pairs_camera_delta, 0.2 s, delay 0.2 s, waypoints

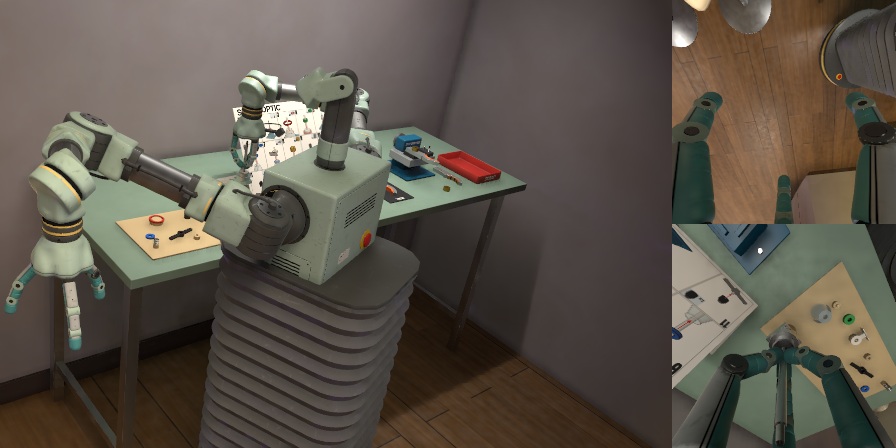R -271 -180 2121, -18 88 45, -47 32 -82, 2, tips 0 -9 146, 6 4 146, -9 5 146. L -451 146 1172, -17 88 45, 47 -33 82, 142, tips 0 82 147, 71 -41 147, -71 -41 147. Base. Camera 987, 18 -88 -45

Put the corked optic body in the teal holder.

R: position x=+102 y=-10 z=+47 rotation rx=-0.2 ry=-0.3 rz=-0.4 grip=+3 thumb thumb_x=+0 thumb_y=+15 thumb_z=-9 index index_x=-18 index_y=-10 index_z=-13 middle middle_x=+18 middle_y=-12 middle_z=-13 | L: position x=+1 y=+0 z=+0 rotation rx=+0.0 ry=+0.0 rz=+0.1 | base forward=+0 left=+0 turn_left=+0.0
